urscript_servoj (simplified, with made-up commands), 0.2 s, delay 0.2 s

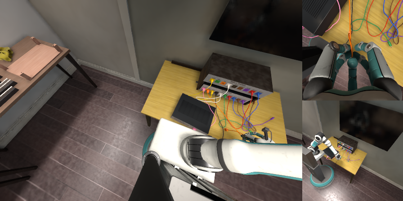R joints 74 25 124 37 45 9, 275 -349 932, 37 23 -90, -31 -88 -36, 16, tips 0 -22 147, 21 -7 147, 4 3 141, 12 -17 93, -3 -7 141. Torso joints 714. Base. Camera -2 207 1637, 39 16 -91, 37 -93 0
servoj([1.2836, 0.4310, 2.1709, 0.6489, 0.7803, 0.1494])
rq_move(229)
set_thumb([0.000, -0.022, 0.147])
set_index([0.021, -0.007, 0.147])
set_middle([0.004, 0.003, 0.141])
set_ring([0.012, -0.017, 0.093])
set_little([-0.003, -0.007, 0.141])
set_torso([0.714])
set_base([0.000, 0.000, 0.0000])

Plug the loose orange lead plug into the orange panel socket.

servoj([1.2920, 0.4345, 2.1756, 0.6444, 0.7784, 0.1326])
rq_move(231)
set_index([0.021, -0.006, 0.147])
set_middle([-0.003, -0.003, 0.136])
set_ring([0.012, -0.017, 0.094])
set_little([0.002, 0.001, 0.136])
set_base([0.000, 0.000, -0.0002])
